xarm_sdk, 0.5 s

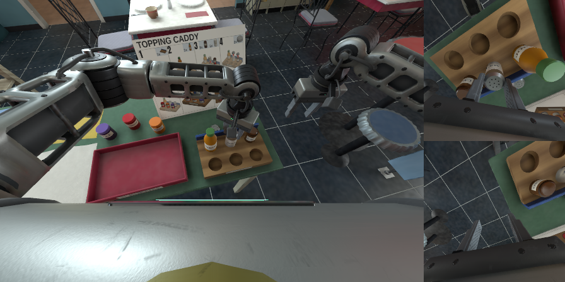R 408 -290 157, 0 -1 -100, -1 100 -1, 56. L 363 -73 105, 0 -1 -100, 50 87 0, 39. Base. Head 0 62. Camera 103 1 530, 47 0 -88, 0 -100 0
right.set_servo_cartesian([408.1, -289.8, 156.9, -179.6, 0.0, -179.6])
right.set_gripper_position(433)
left.set_servo_cartesian([363.0, -72.8, 104.9, -179.8, 0.2, 150.3])
left.set_gripper_position(305)
base.move(0.0, 0.0, 0.0)
head.move(0.0, 62.0)

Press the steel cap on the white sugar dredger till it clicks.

right.set_servo_cartesian([409.1, -290.1, 156.5, -179.7, -0.1, -179.6])
left.set_servo_cartesian([363.2, -71.3, 109.0, -179.7, -0.2, 150.4])
left.set_gripper_position(2)
base.move(-0.1, 0.1, 0.0)
